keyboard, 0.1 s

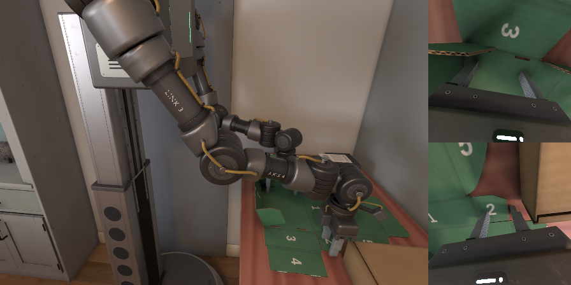R 323 499 471, 1 100 7, -9 7 -99, 46. L 259 499 726, 0 100 0, 99 0 -15, 90. Base. Camera 513, 0 38 92, 100 0 0

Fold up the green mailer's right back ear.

R> w1 x1
